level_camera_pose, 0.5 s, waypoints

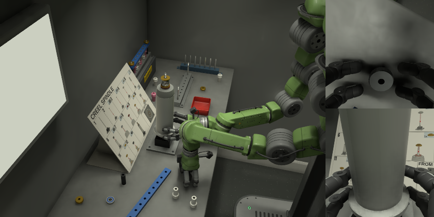R 21 951 1110, -100 9 1, 1 0 100, 65, tips 18 -43 146, 18 39 146, -18 48 146, -18 -51 146. L 112 1053 906, 0 100 0, 14 0 -99, 45, tips 18 31 131, 18 -31 130, -18 -31 130, -18 30 130. Base. Camera 1812, 1 61 79, 100 -1 0
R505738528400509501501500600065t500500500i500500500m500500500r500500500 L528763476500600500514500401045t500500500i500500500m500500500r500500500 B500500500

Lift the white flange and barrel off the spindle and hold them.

R505728527400509501501500600051t500544485i500439468m500435472r500568473 L528754480494600503509503400045
